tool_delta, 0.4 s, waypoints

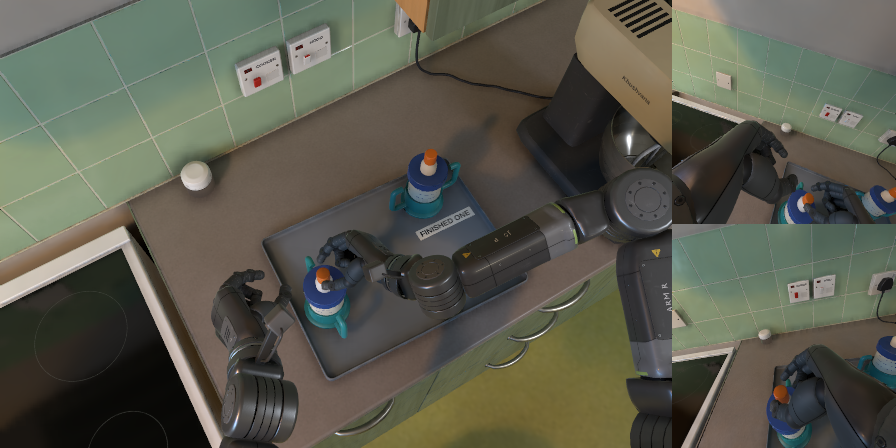R -46 947 382, -71 69 -12, -17 0 99, 19, tips 15 24 124, 15 71 125, 7 44 74, -10 40 66, -21 39 59. L -117 807 306, 38 64 66, 87 0 -50, 16, tips 15 -25 124, 15 -69 125, 7 -44 74, -10 -40 66, -22 -39 59. Base. Camera 1137, -3 90 44, 100 3 0

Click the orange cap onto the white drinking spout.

R493501507500500500491t500506500i500492500m500500500r500500499l500500500 L500500500500500500499t500500500i499500500m500500500r500500500l500500500 B500500500
